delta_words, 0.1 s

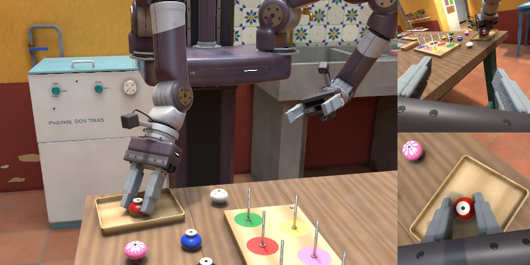R -116 378 694, -28 77 -57, -89 1 46, 34. L 267 297 1006, -62 7 -78, -71 39 59, 94. Camera 1221, 0 33 95, 100 1 0

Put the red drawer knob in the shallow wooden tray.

R right 0 tipaway 0 open 20 L right 0 tipaway 0
